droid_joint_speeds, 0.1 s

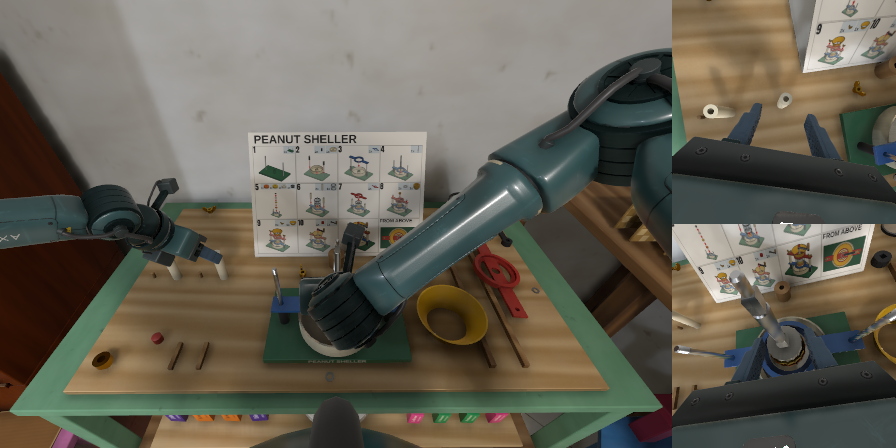R joints 106 6 -124 120 -136 76 126, 434 -2 140, 71 3 -71, 5 -100 0, 54. L joints 102 60 -121 105 -106 42 32, 530 276 121, 46 -18 -87, -36 -93 0, 60. Torso joints 372. Base. Head 0 40. Camera 114 0 549, 77 0 -64, 0 -100 0

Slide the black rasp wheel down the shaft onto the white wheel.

[0.12, 0.02, 0.13, 0.21, 0.14, 0.15, 0.04, 0.50, 0.00, 0.01, 0.00, 0.01, -0.01, 0.00, 0.00, 0.45, 0.000, 0.000, 0.000, 0.00, 0.00, 0.00]
